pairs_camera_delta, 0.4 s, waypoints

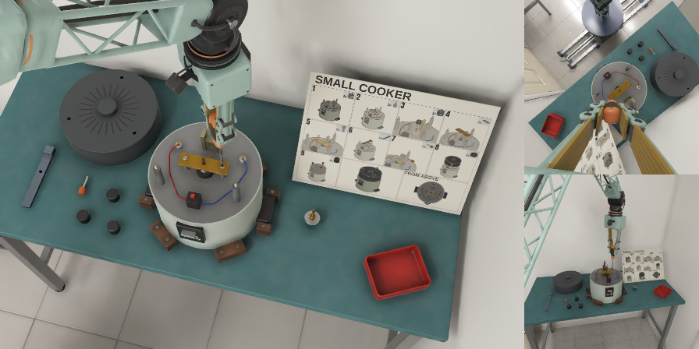R -82 -92 1180, -2 45 89, -48 -79 39, 31. Base. Camera 2141, 0 -44 -90

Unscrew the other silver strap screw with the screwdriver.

position x=+1 y=-1 z=-6 rotation rx=+0.4 ry=+10.7 rz=+21.9 grip=-31 | base forward=+0 left=+0 turn_left=+0.0
